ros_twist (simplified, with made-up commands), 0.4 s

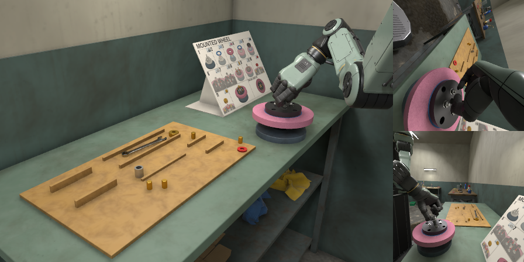R 601 -277 118, 49 -2 -87, -11 99 -9, 7, tips 23 38 129, 24 75 131, 8 53 89, -13 49 79. Base. Camera -116 556 493, 75 -52 -41, -57 -83 0

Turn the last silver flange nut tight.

twist: {linear: {x: 0.002, y: 0.001, z: -0.032}, angular: {x: 0.00, y: 0.00, z: 0.00}}
gripper: {position: 0.007}
thumb: {thumb_x: 0.000, thumb_y: 0.000, thumb_z: 0.000}
index: {index_x: 0.000, index_y: 0.000, index_z: 0.000}
middle: {middle_x: 0.000, middle_y: 0.000, middle_z: 0.000}
ring: {ring_x: 0.000, ring_y: 0.000, ring_z: 0.000}
cmd_vel: {linear: {x: 0.000, y: 0.000}, angular: {z: 0.000}}
